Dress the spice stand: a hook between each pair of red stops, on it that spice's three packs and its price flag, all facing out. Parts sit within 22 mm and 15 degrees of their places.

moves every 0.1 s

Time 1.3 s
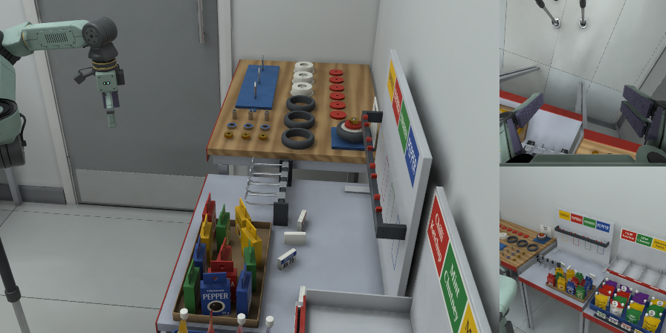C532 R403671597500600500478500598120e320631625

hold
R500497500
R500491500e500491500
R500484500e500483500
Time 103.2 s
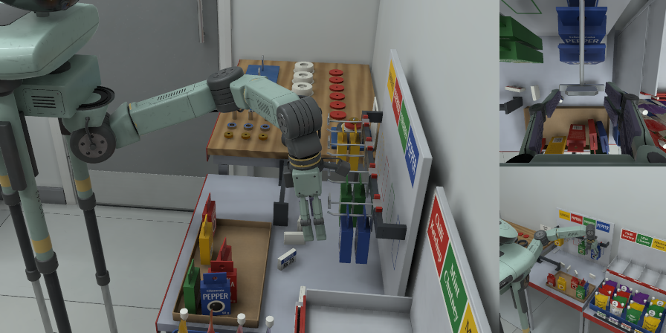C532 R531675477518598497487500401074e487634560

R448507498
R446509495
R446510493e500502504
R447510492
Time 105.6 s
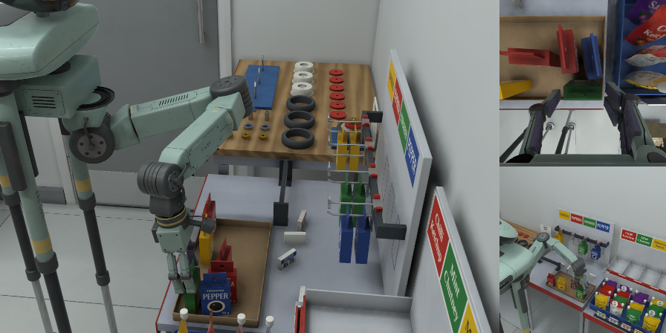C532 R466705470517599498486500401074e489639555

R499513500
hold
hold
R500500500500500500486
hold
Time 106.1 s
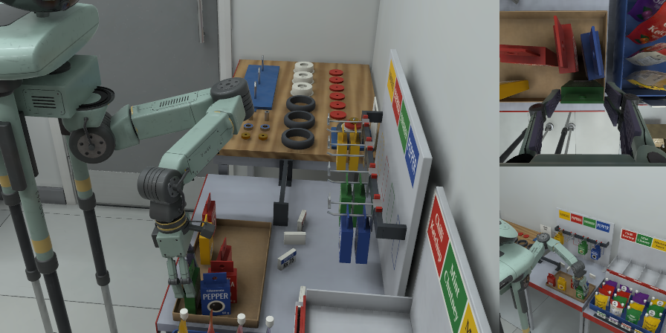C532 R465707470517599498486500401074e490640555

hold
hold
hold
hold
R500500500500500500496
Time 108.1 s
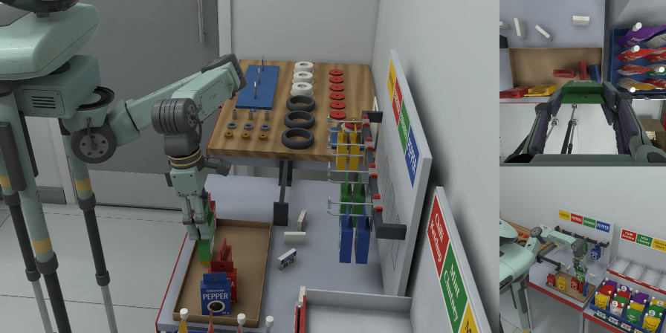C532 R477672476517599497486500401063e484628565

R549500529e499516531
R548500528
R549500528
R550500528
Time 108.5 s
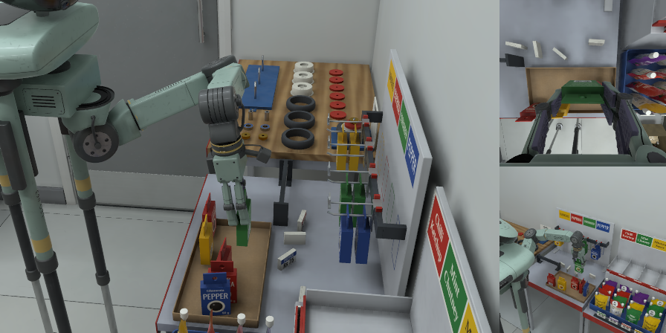C532 R497672488516599497486500401063e483634577

R550500528
R548500528e493500517
R548500528e491492514
R548500528
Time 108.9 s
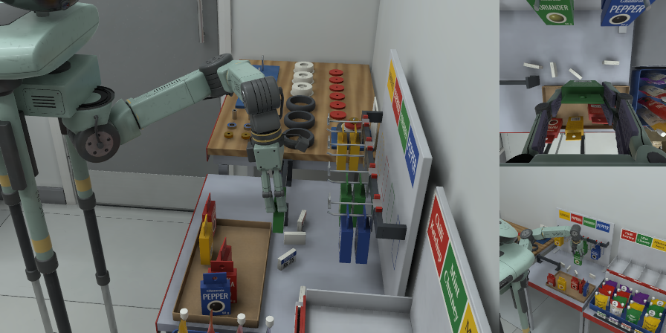C532 R517672499516599498486500401063e481634584

R548499526
R542500519500499500500
R534501512
R520500504
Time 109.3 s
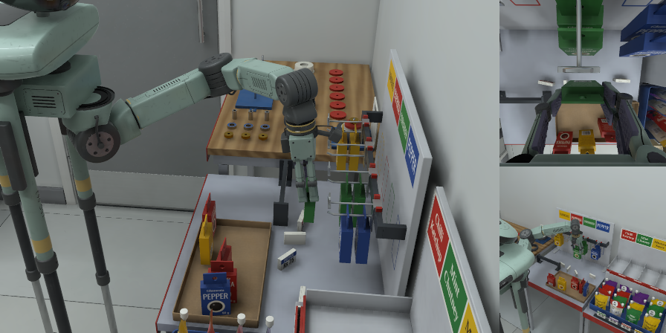C532 R535672508516599498487500401063e481635585

R508500500
hold
R501500499
hold
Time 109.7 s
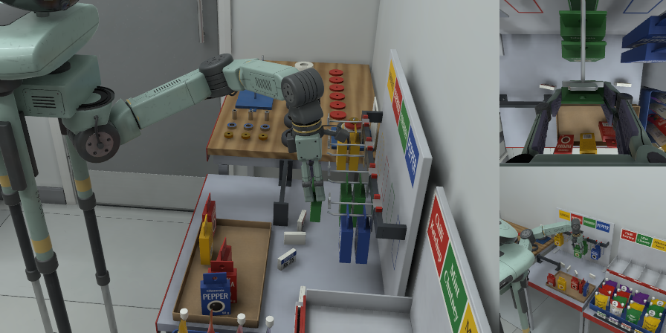C532 R537673508516599498487500401063e481635584

hold
hold
R505499499
R512500499
R514500498
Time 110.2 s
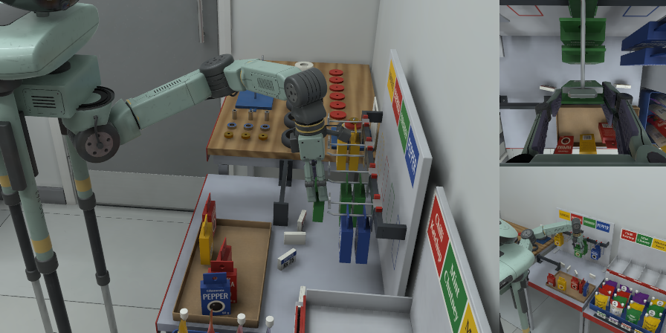C532 R538672508516599498487500401063e482635582

R513501499
R513502498
R513505498
R509505499
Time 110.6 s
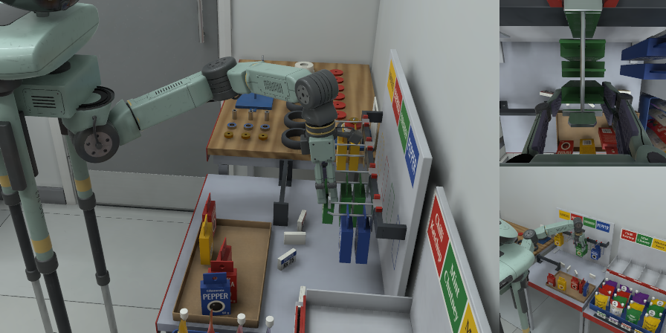C532 R545673507516599498487500401063e483636579

R503504500
hold
hold
hold
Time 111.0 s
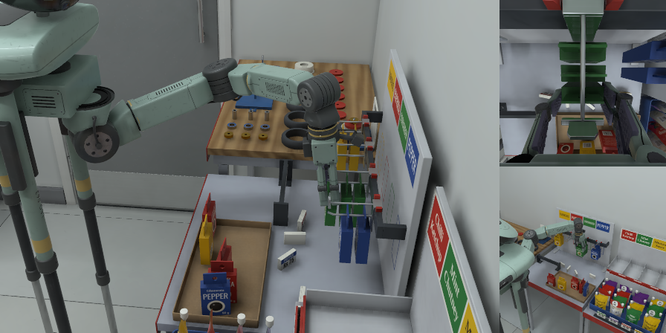C532 R546675507516599498487500401063e484636579

R500500500500500500511
hold
hold
hold
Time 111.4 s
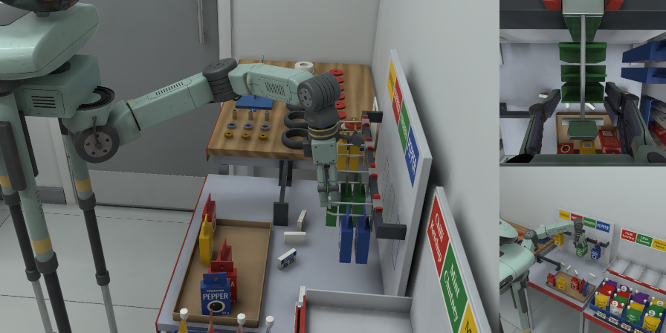C532 R546675507516599498487500401074e484636579

hold
hold
R489500502
R477500502500501500500
R465500500500504501500
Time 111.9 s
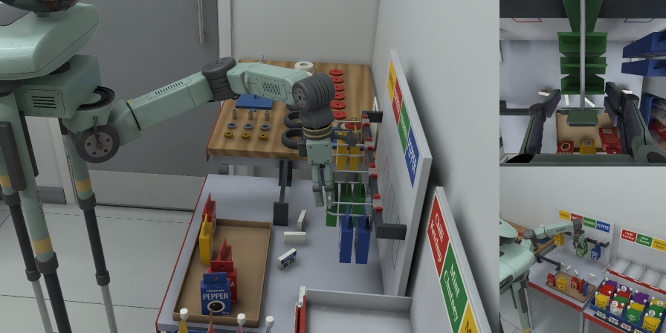C532 R541675507517599498487500401074e483636582

R458502494501509502500
R457505483501517504500
R458508472502525507500
R460509465503529508500
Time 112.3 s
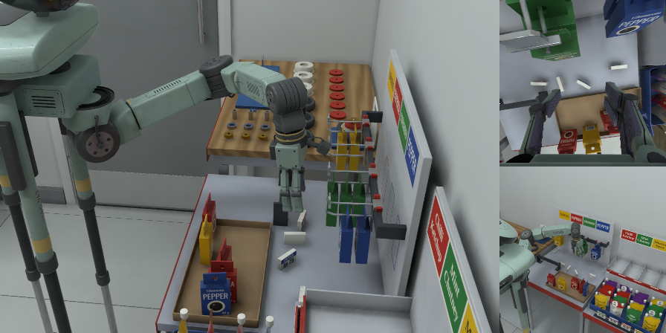C532 R524676501511599496465500406074e482637584

R460509463504530508500
R459509464504531507500e510500472
R460509465504531506500e507493471
R460509466505531505500e507494468
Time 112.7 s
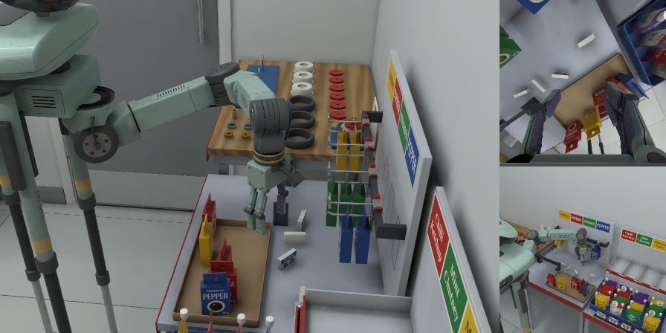C532 R508680487501600500429501430074e486637573

R460509465506530505500
R462509466506529505500
R463509466506529504500
R464508467506528502500e500488458
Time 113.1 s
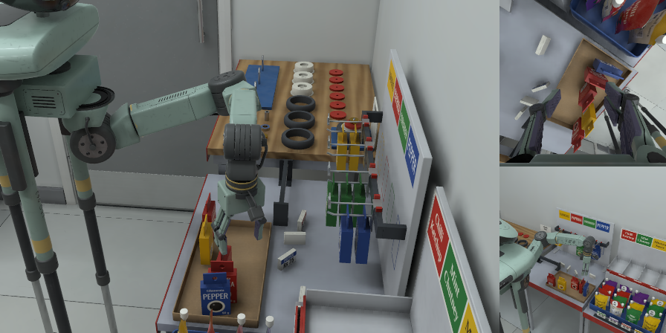C532 R492684473497600509406500465074e489637556

R465510470506527502500e497486459
R475513479504519501500
R485518487502511501500
R494514494501505500500
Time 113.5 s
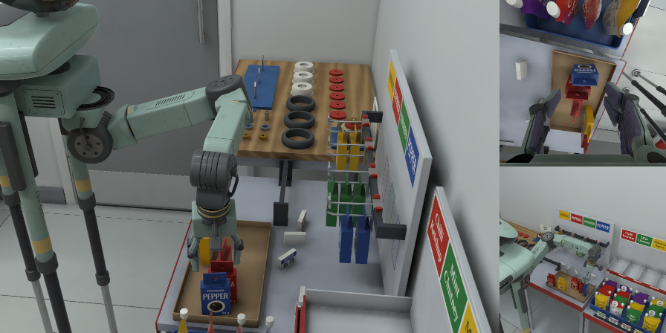C532 R481689464499599517400500494074e488634543

R498507498500502500500
hold
hold
hold
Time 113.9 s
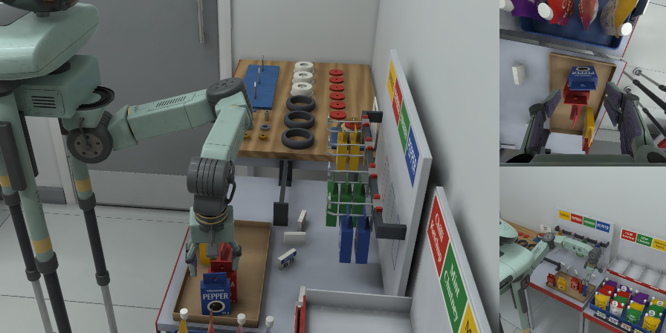C532 R480691463499599517400500496074e488635543

hold
R500509500
R499519500
R499528500
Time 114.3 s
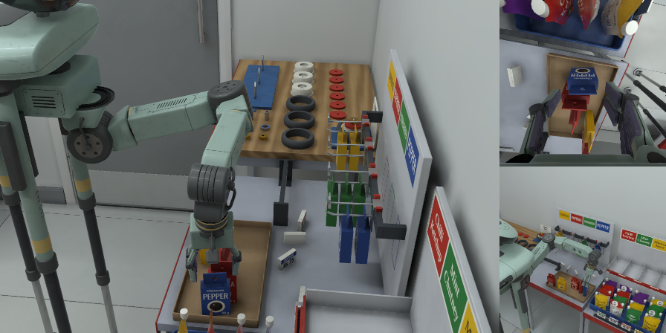C532 R480696463499599517400500495074e489637543

R500530499
R500529500
R500523500
R500512500
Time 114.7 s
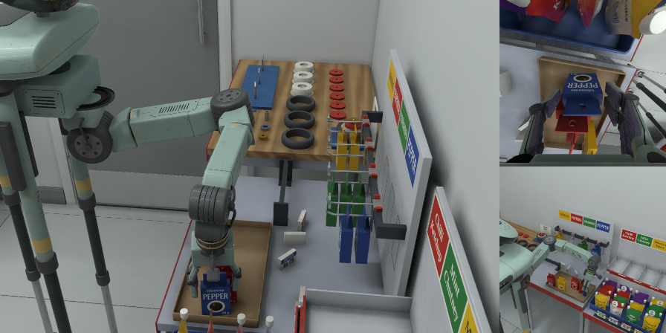C532 R480707463499599517400500495074e490642542

hold
hold
R500500500500500500486
hold
hold
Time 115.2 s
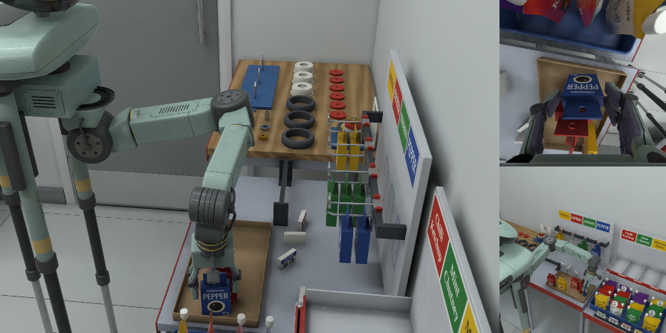C532 R480707463499599517400500495070e490643542

hold
hold
hold
R500500500500500500496
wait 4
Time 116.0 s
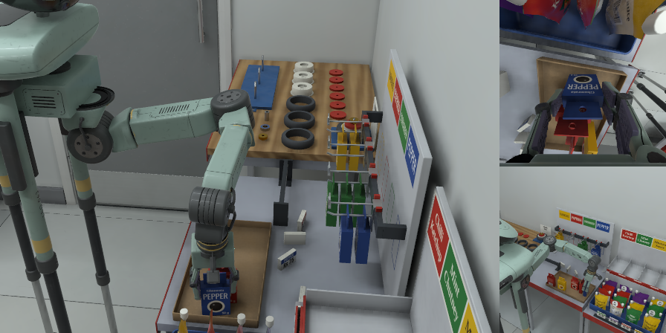C532 R480707463499599517400500495063e490643542

R500489500
R500476500
R500462500
R500454500
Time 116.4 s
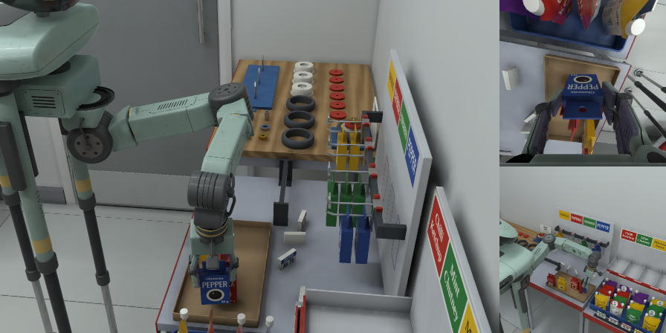C532 R480696463500599517400500495063e489638543

R501450500500501500500
R504451501500504500500
R514458505501514500500
R524466508501524500500
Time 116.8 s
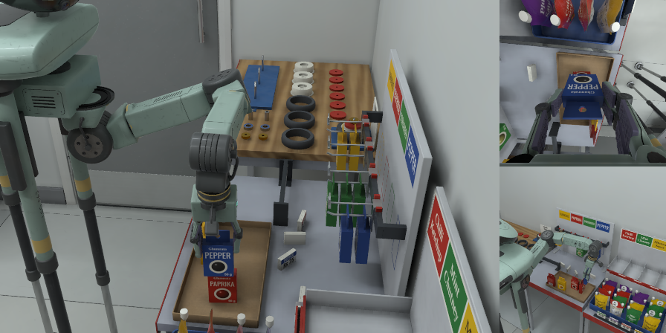C532 R484677464501599517400500509063e486630543

R533479510500532500500
R537490511500537500500
R538497512500539500500e500499515
R538499512500540500500e499496517
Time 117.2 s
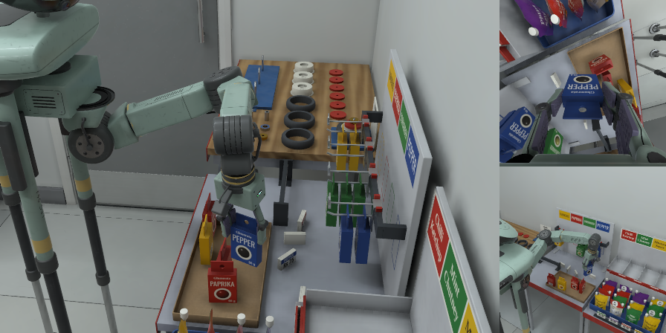C532 R497673468508599514414499551063e487630548

R539498512500541499500
R538499511500540499500
R539500511500540499500
R539499511500540500500
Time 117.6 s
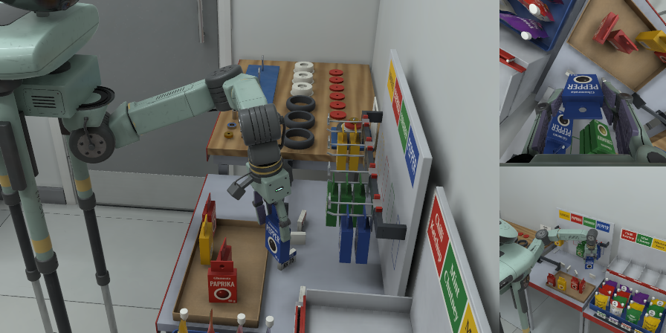C532 R515673473515599507461500592063e487631555

R538499512500540500500
R538499511500539500500
R534500508500530499500
R529500504500520499500
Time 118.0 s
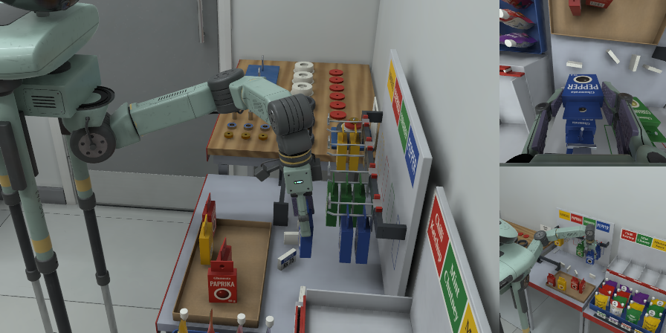C532 R529672477516599499507500600063e488635559

R519500501500510499500
R508500500
hold
R500500500
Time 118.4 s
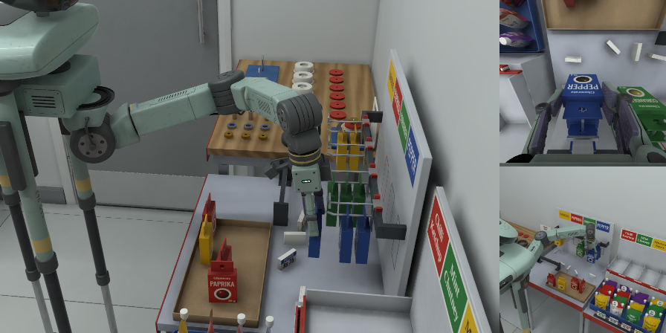C532 R533673477517599498513500599063e488636558

hold
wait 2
R505499499
R511500499
R513500499
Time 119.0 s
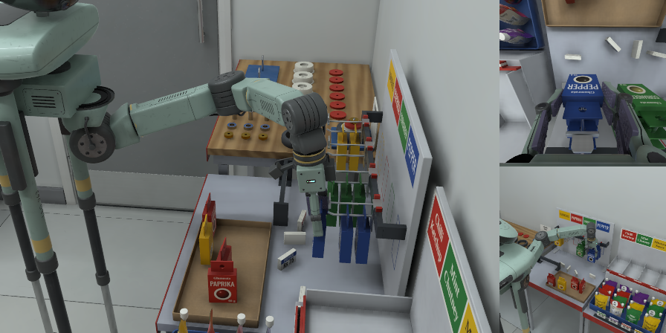C532 R536673477516599498513500599063e488636557

R512501499
R513503498499501499500
R513505498
R509505499
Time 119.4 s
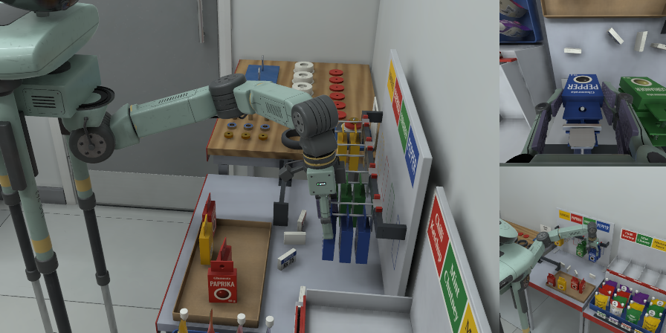C532 R541674476517598497514501599063e489637555

R503503500
hold
hold
R499501500501500500511
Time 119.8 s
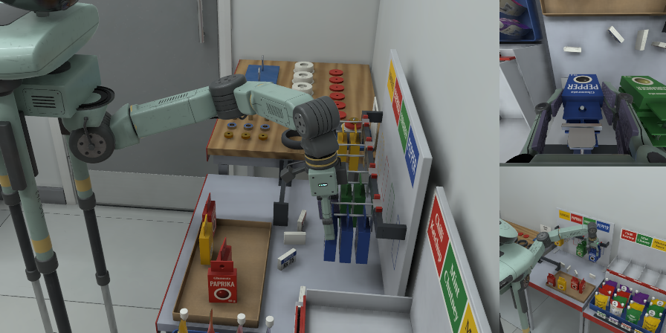C532 R541674476517598497514501599063e489637555

hold
R500501499500500500500
hold
R500500500
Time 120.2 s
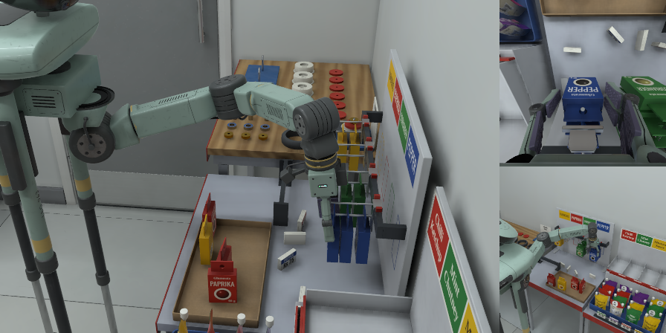C532 R541675476517598497514500599074e489637554

hold
hold
hold
R489500502
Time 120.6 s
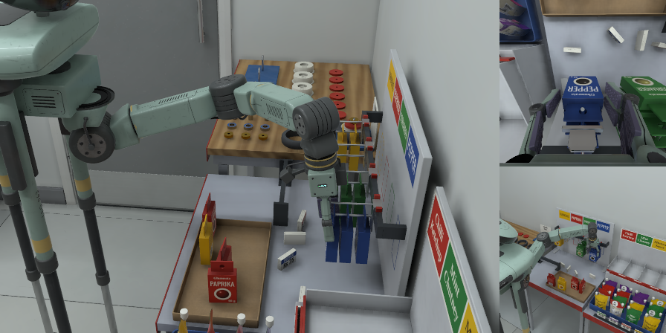C532 R541675476517598497514500599074e489637555

R476500503500498500500
R463501503500492500500
R456504502500484501500
R456507500500473501500
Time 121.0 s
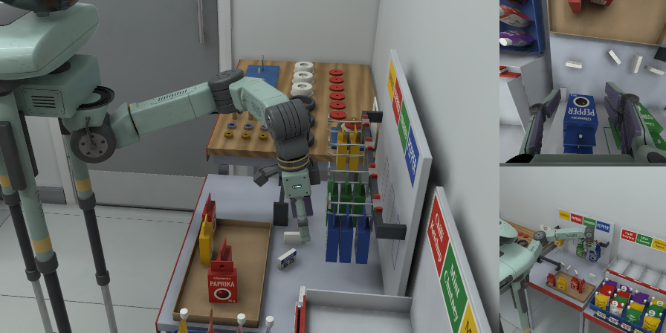C532 R525676477518598500498501600074e488636561

R459509497500464501500
R462510496500461501500
R463510495501460501500
R462510495501460501500e501499488
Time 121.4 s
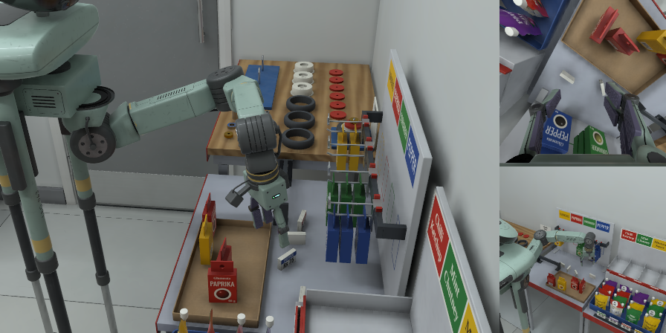C532 R509680476515598509446500584074e487634559

R462510495500460501500e500497489
R463509496500460500500e500497491
R463509496500459500500e499495491
R463510495500460501500
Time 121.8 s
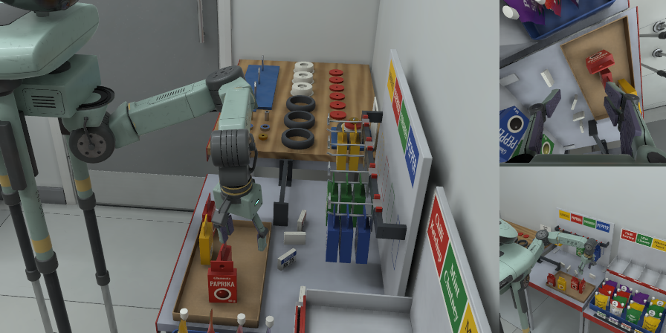C532 R494684474508598516409501542074e487632555

R465512495500462501500
R472516496500470501500
R482519498500481500500
R491515499499490501500
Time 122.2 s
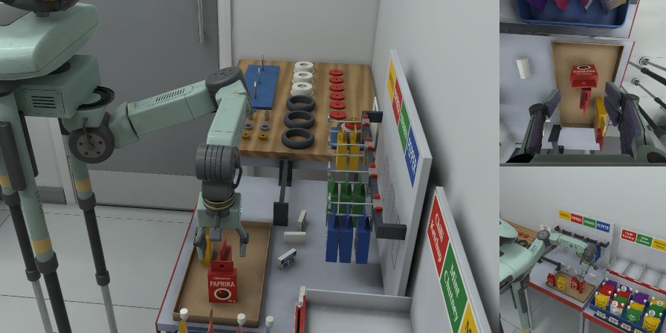C532 R484690473501598517400500506074e487632552

R497507500
hold
R501501500500500500500
hold
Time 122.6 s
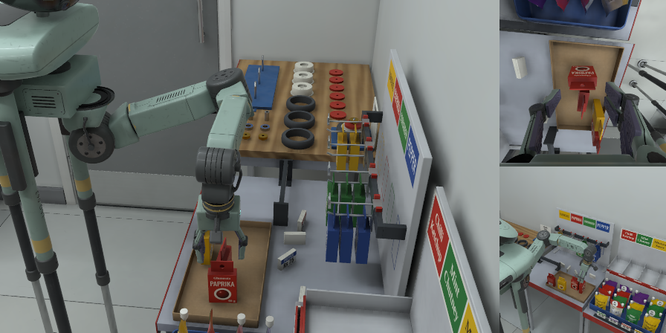C532 R484691473500599517400500505074e488633553

hold
hold
R500509500
R500518499
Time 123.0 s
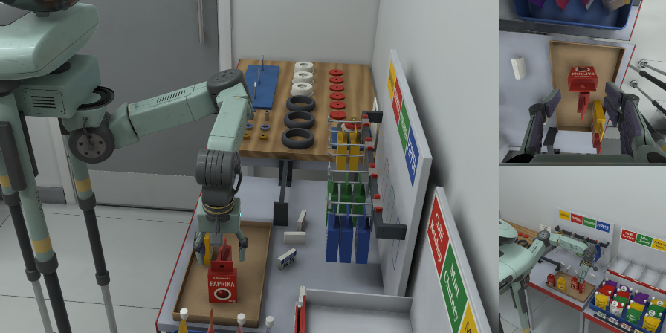C532 R484694473500599517400500505074e488634553

R500527499
R500531499
R499530500
R500522500
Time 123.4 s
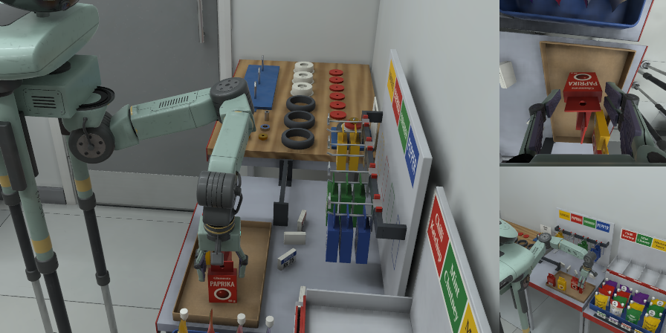C532 R484705472500599517400499505074e489639552

R500512500
R500505500
hold
R500500500500500500486
